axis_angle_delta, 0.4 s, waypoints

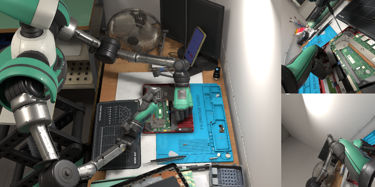R 422 -37 216, -14 91 40, 98 8 16, 0, tips 54 100 77, 23 46 56, 5 45 53, -12 42 47, -29 41 44. L 555 -10 10, 0 1 -100, 6 100 1, 1, tips 18 -35 106, 18 -59 108, 7 -43 74, -10 -40 65, -21 -39 59. Base. Camera 439 -1183 1246, -2 73 -68, 100 -3 -6

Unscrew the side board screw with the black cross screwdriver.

right position: -1.2 -0.8 -0.2; rotation: 0.00 0.00 1.00 18.7; thumb: 0.1 0.0 0.0; index: 0.0 0.1 -0.1; middle: 0.0 0.2 -0.1; ring: 0.0 0.1 0.0; little: 0.0 0.1 0.0
left position: -0.1 0.1 -0.6; rotation: 0.85 0.53 0.03 0.5; gripper: 0.3; thumb: 0.0 0.0 0.0; index: -0.1 -0.3 0.3; middle: 0.0 0.0 0.1; ring: 0.0 0.0 0.0; little: 0.1 0.1 -0.1
base: 0.0 0.0 0.0
